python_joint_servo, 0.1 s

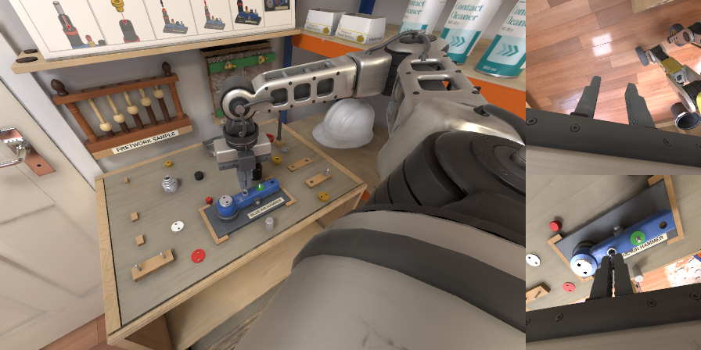R joints 100 73 -108 123 -92 82 81, 355 -296 111, 0 0 -100, -52 -85 0, 5. L joints 119 80 -99 128 106 -102 5, 310 309 239, 0 0 -100, -71 -70 0, 35. Torso joints 475. Base. Head -49 44. Camera 94 -62 472, 47 -54 -69, -75 -66 0
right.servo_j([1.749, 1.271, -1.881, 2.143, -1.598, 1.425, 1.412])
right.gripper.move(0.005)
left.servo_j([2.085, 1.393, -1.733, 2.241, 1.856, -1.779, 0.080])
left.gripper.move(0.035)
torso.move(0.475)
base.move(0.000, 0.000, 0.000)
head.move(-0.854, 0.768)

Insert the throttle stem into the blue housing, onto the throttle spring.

right.servo_j([1.744, 1.269, -1.883, 2.141, -1.603, 1.419, 1.413])
right.gripper.move(0.000)
